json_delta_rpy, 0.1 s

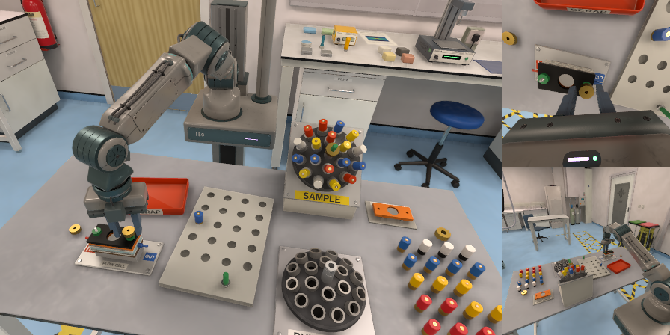R 711 -103 104, 0 0 -100, -26 97 0, 34. Camera 1119 184 653, -77 -4 -63, -9 99 5

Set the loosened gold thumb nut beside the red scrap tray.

{"arm": {"rotation": {"roll": 0.0, "pitch": 0.0, "yaw": -0.1}, "grip": 0.17}}
